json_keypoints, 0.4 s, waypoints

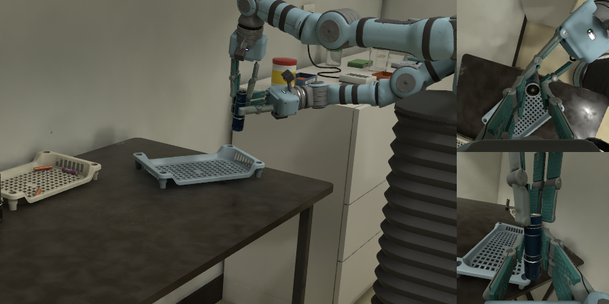R 617 90 877, 52 85 -9, 83 -48 26, 26. L 610 105 928, 18 -20 -96, -95 -28 -12, 26. Camera -329 1736 1314, 49 -82 -28, -85 -52 6
{"right": {"points": [554.4, -11.5, 888.4, 597.6, 101.5, 871.0, 636.2, 79.1, 883.2]}, "left": {"points": [588.4, 129.2, 1043.2, 588.2, 98.4, 925.0, 631.5, 111.3, 930.3]}}

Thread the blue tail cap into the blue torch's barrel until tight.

{"right": {"points": [554.3, -12.3, 888.2, 603.2, 97.5, 873.4, 630.4, 81.7, 881.8]}, "left": {"points": [588.3, 130.8, 1043.6, 596.3, 115.2, 923.8, 622.2, 96.9, 932.4]}}
